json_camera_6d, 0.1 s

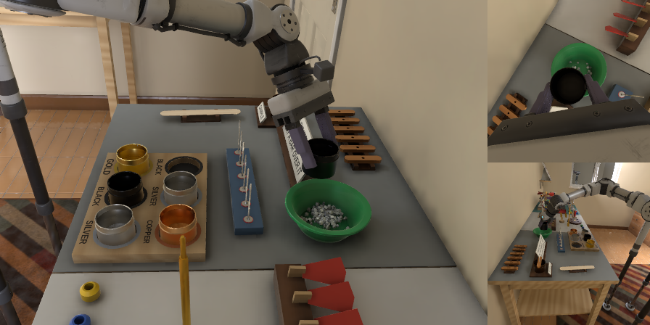R 134 -15 743, 37 92 16, -70 39 -60, 58. Base. Camera 529, 5 -82 -57
{"arm": {"position": [0.134, -0.015, 0.743], "rotation": [0.613, -0.114, -0.782, -0.698, 0.385, -0.604], "gripper": 0.058}, "base": [0.000, 0.000, 0.000]}

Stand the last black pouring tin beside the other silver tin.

{"arm": {"position": [0.079, -0.036, 0.751], "rotation": [0.548, -0.083, -0.832, -0.774, 0.327, -0.542], "gripper": 0.054}, "base": [0.000, 0.000, 0.000]}
